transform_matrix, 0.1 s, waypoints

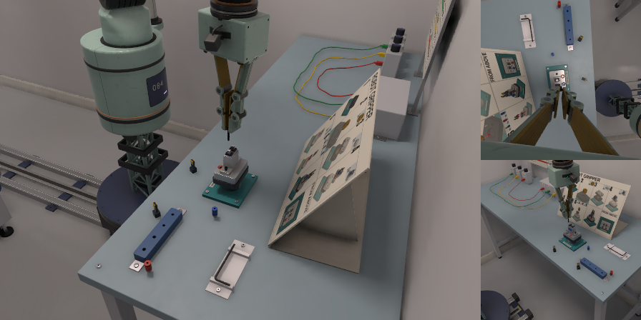R 625 -389 187, -1 -2 -100, -97 25 0, 7. Camera 928 -1038 629, -31 73 -61, 91 41 2
matrix: -0.248 -0.969 -0.007 0.625 -0.969 0.248 -0.017 -0.389 0.018 0.003 -1.000 0.187; gripper: 0.007

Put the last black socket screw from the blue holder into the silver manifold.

matrix: -0.024 -1.000 -0.003 0.633 -1.000 0.024 0.002 -0.366 -0.002 0.003 -1.000 0.146; gripper: 0.000
